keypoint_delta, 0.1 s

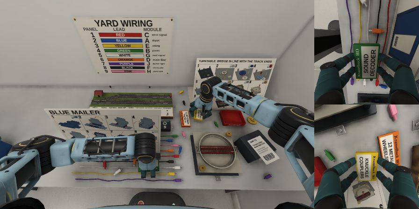R 232 648 419, 0 100 1, -97 0 26, 42, tips 19 -29 131, 19 29 131, -19 29 131, -19 -29 131. L -37 635 148, 0 100 1, -4 -1 100, 49, tips 19 32 131, 19 -33 131, -19 -33 131, -19 33 131. Base. Head 1 53. Camera 1503, 0 80 60, 100 0 0

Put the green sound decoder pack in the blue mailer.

R452500497487500512513500489t500511498i500484495m500484496r500516496 L495489505490501484511501516t500489498i500517497m500517497r500484497 B500500500
